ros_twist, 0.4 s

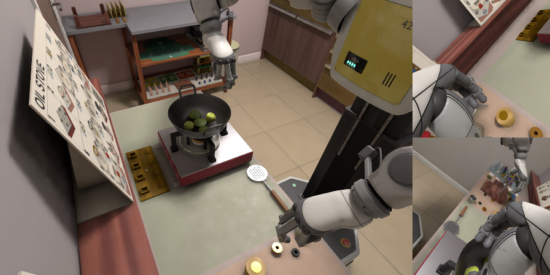R 440 -254 281, 1 0 -100, 1 100 0, 46, tips 13 20 134, 26 82 136, 7 82 136, -11 43 70. L 510 233 203, 0 0 -100, -93 36 -1, 54, tips 13 -16 134, 25 -86 136, 7 -86 136, -11 -44 71. Base. Camera 799 350 699, -32 -64 -69, -90 44 1

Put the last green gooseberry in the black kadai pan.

right_twist: {linear: {x: -0.025, y: -0.011, z: 0.023}, angular: {x: 0.00, y: 0.00, z: 0.00}}
right_gripper: {position: 0.046}
right_thumb: {thumb_x: 0.000, thumb_y: 0.000, thumb_z: 0.000}
right_index: {index_x: 0.000, index_y: 0.000, index_z: 0.000}
right_middle: {middle_x: 0.000, middle_y: 0.000, middle_z: 0.000}
right_ring: {ring_x: 0.000, ring_y: 0.000, ring_z: 0.000}
left_twist: {linear: {x: 0.001, y: 0.000, z: -0.001}, angular: {x: 0.00, y: 0.00, z: 0.00}}
left_gripper: {position: 0.054}
left_thumb: {thumb_x: 0.000, thumb_y: 0.000, thumb_z: 0.000}
left_index: {index_x: 0.000, index_y: 0.000, index_z: 0.000}
left_middle: {middle_x: 0.000, middle_y: 0.000, middle_z: 0.000}
left_ring: {ring_x: 0.000, ring_y: 0.000, ring_z: 0.000}
cmd_vel: {linear: {x: 0.000, y: 0.000}, angular: {z: 0.000}}
